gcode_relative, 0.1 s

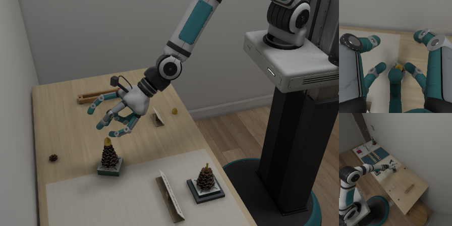R 741 228 185, 78 13 -62, -39 -67 -64, 55, tips 0 -57 147, 62 -20 149, 17 23 147, 12 -17 94, -27 -9 146. Base. Camera 785 1111 891, -20 -77 -60, -97 25 0

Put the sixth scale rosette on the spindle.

G91 G1 X18.8 Y-12.1 Z-7.8 A-0.1 B0.0 C-1.5 S55.4
M100 (index) -1.5 0.8 0.1
